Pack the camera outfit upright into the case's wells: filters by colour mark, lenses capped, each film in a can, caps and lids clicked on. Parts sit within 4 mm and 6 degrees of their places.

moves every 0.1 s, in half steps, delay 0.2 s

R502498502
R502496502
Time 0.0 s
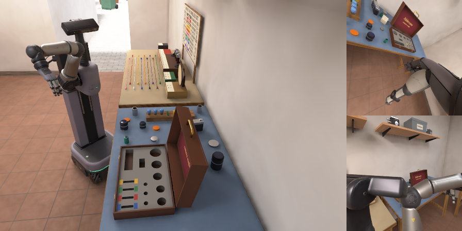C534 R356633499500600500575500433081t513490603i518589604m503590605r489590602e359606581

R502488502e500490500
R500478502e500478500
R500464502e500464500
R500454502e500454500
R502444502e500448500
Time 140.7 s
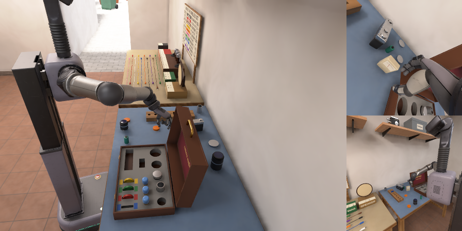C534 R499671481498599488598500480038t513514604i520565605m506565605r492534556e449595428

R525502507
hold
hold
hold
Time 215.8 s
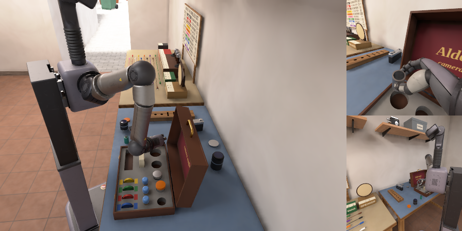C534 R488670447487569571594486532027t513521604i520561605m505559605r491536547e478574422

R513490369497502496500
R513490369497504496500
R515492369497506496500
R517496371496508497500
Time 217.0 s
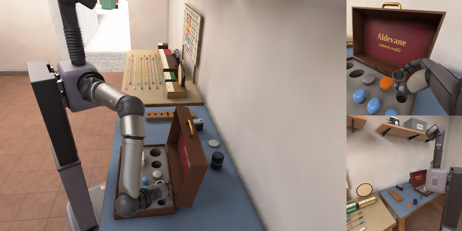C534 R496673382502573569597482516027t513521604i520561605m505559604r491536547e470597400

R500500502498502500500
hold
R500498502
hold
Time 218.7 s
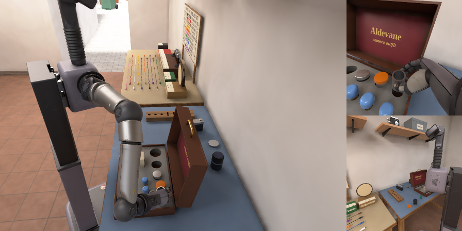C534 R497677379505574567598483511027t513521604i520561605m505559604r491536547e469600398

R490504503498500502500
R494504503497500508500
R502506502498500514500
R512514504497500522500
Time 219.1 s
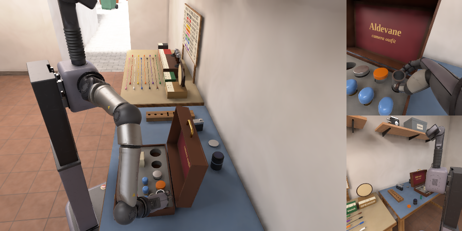C534 R496680379505574567598484511027t513521604i520561605m505559604r491536547e468602397

R516522502497500526500
R514526504497500522500
R510526503498500514500
R504518503
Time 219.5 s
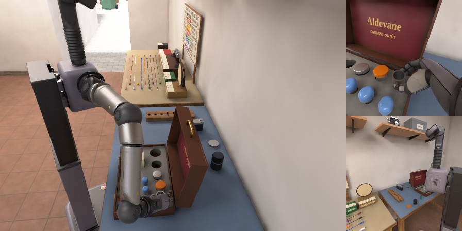C534 R497683379496575566599495511027t513521604i520561605m505559604r491536547e469601398

hold
hold
hold
Rt501506499i499496499m500498499
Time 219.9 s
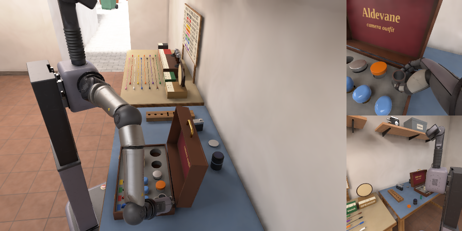C534 R498686379492575565599501511027t513521604i520561605m505559604r491536547e468603397

R500496502t500501500i500500501m500499500
Rt500499500i500502500m500502500
Rt500498500i500503500m500503500
Rt500496500i500504500m500504500
Rt500494500i500504500m500504500r500499502
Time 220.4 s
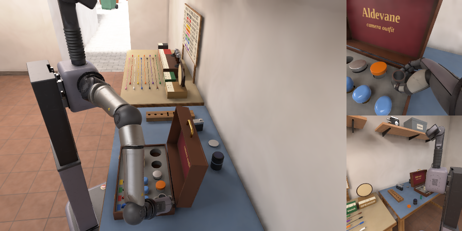C534 R498686379492576565599501511029t513519604i520562606m505560604r491536547e468603398

Ri500502500m500504501r500499504
Rr500498505
Rr500499505
Rt500499500m500501500r500500504
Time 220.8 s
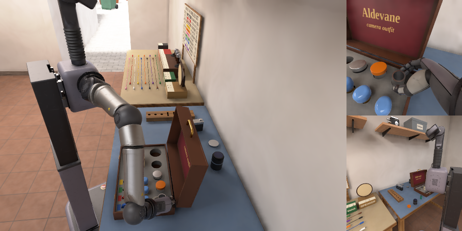C534 R498686379492576565599501511039t513514604i520566605m506565604r491535549e468603398

R500488502r500500503
R500478502
R499462504
R499452508500498500500
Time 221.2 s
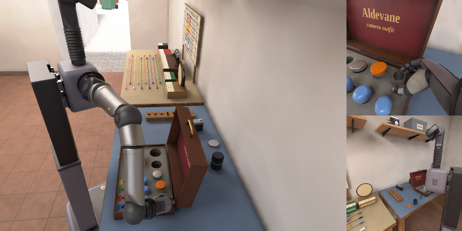C534 R498686379492576565599501511041t512512604i520566605m506566605r491534555e469603398

R495434524500494500500e519448527
R490422545500488500500
R481428580500482500500
R473444609498476500500
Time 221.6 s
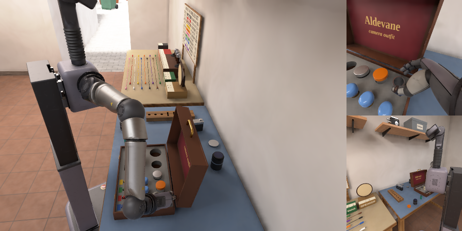C534 R498678380491576565599501512041t512512604i520566605m506567605r491534555e471597401

R471466629498472500500
R470480637498472500500e519434567
R472492639500472500500e514442562
R472498639498472500500e508448560
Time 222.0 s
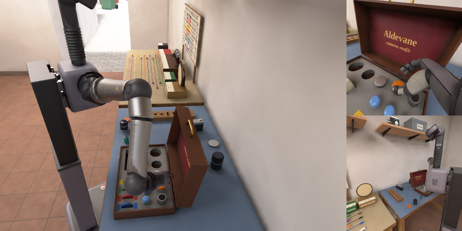C534 R494668396484577562597501524041t512512604i520566605m506567605r491534555e477583412

R473502642498472498500
R475506642498472498500
R477508642498474498500
R479510641496476497500
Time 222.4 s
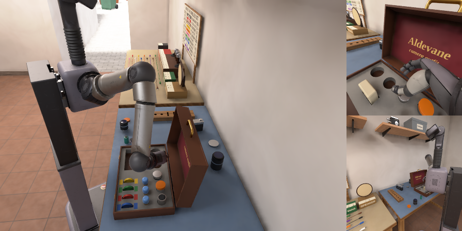C534 R489667419474578558592501539041t512512604i520566605m506567605r491534555e479573423

R481510641496476497500e499470550
R483510641496478497500e498474546
R487510642494478497500e496478542
R491512642495480495500e500484544
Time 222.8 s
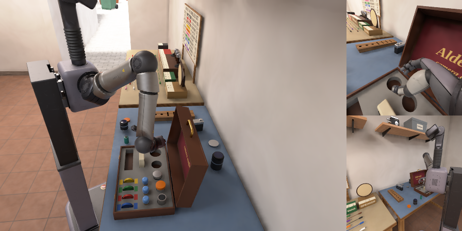C534 R485669444468579552585500553041t512512604i520566605m506567605r491534555e479568433

R496512641495482495500e502490543
R502512641495484495500
R510512640493486493500
R518510640493490493500
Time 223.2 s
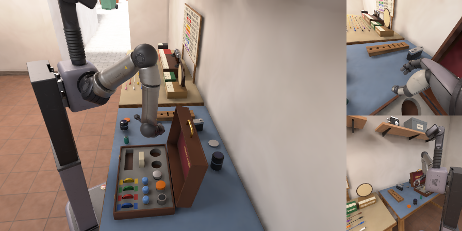C534 R483672468463581545578500563041t512512604i520566605m506567605r491534555e479565441

R528508637491494491500
R539506634491498491500
R553504630487502488500
R566500624487508488500
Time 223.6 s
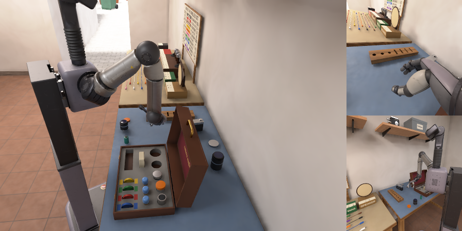C534 R486674492463585538573501568041t512512604i520566605m506567605r491534555e481565451

R582496616486512486500
R593492605486516486500
R603488592482520485500
R612484581482524485500
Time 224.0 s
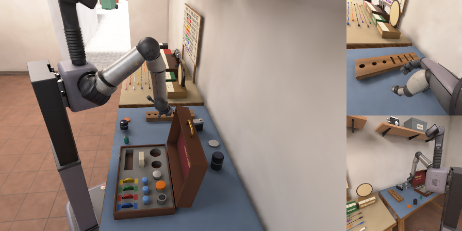C534 R496675513469590532575502567041t512512604i520566605m506567605r491534555e479565466

R620480566480526485500
R626476555480524485500
R629470543478520483500
R631462531476516483500
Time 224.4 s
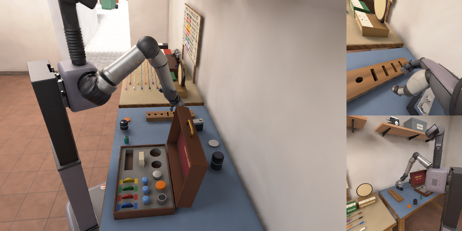C534 R515673528480595525582503557041t512512604i520566605m506567605r491534555e478568477

R631454517474508480500
R625452504474500480500
R598468495478492483500
R566488491484488486500
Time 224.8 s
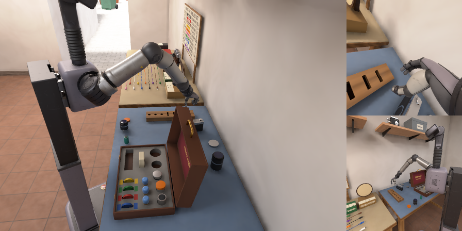C534 R538668534491599512588502548041t512512604i520566605m506567605r491534555e483575477

R531500492489490491500
hold
R500498500
hold
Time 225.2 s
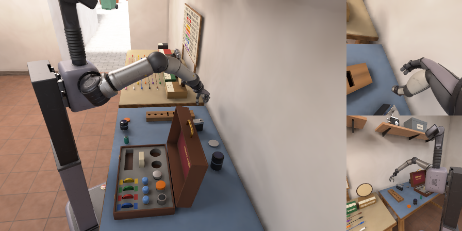C534 R552664533499600501585501553041t512512604i520566605m506567605r491534555e487582474

hold
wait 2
R496496499
hold
R496498499
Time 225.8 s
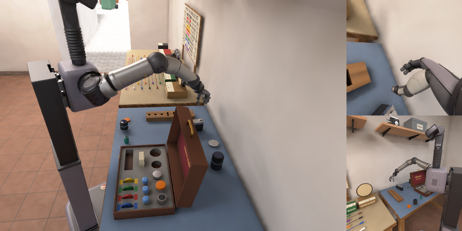C534 R553664532500600500585500553041t512512604i520566605m506567605r491534555e487583474

hold
R496498501
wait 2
Re503502494
R498496502
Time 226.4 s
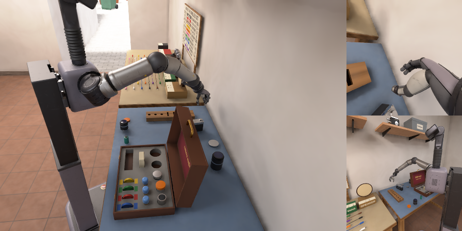C534 R552664532500600500585500553041t512512604i520566605m506567605r491534555e487582474

hold
hold
hold
R503480492498506500500t500496500i500504500m500504500
